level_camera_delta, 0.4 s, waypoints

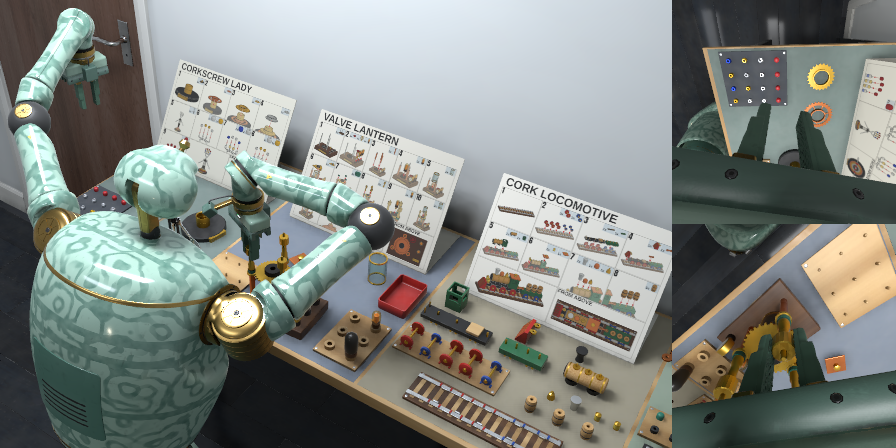R -166 1124 1376, 0 100 0, -54 0 84, 21. L -621 1015 1844, -1 100 -1, 75 1 66, 28. Base. Camera 1299, 1 60 80, 100 -2 0

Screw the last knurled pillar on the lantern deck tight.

R499500499500610500490 L499500500 B500500500
